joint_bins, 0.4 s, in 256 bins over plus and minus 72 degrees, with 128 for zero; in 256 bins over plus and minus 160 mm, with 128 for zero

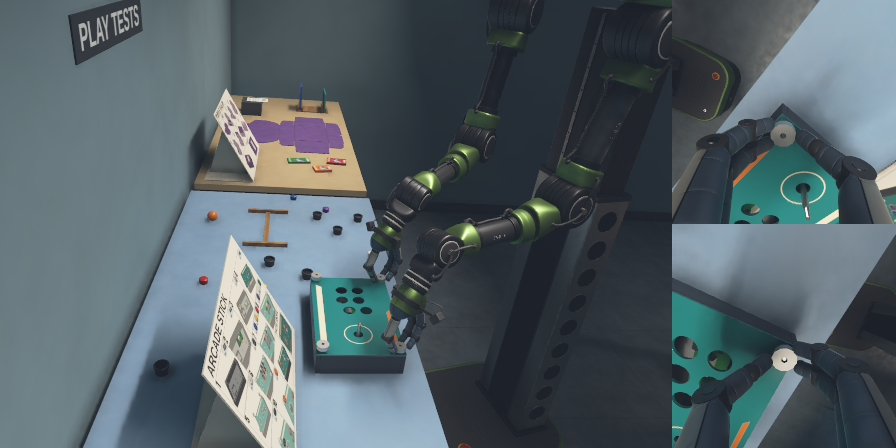R joints -33 8 78 -14 -47 -158, 506 35 79, 0 0 -100, -95 -30 0, 21, tips 0 -21 145, 12 18 147, -12 17 147. L joints 7 7 78 -13 -47 -158, 569 299 80, 0 0 -100, 92 38 0, 22, tips 0 21 145, 12 -19 147, -12 -18 147. Torso joints 844. Base. Camera 1041 1074 820, -31 -83 -46, -95 31 8

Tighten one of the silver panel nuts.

120 139 114 93 89 212 9 128 132 126 128 125 127 128 126 127 120 139 113 91 88 213 57 128 128 128 128 126 128 128 125 128 128 128 128 128
